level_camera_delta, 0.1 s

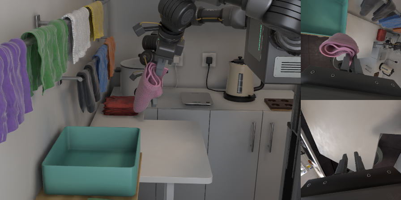R 25 550 1706, 10 82 -56, -15 57 81, 22. L 29 266 1139, -19 86 48, 13 -46 88, 9. Base. Camera 645, 0 30 95, 100 -1 0

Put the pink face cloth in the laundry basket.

R500500500 L467506488499500503496 B500500500
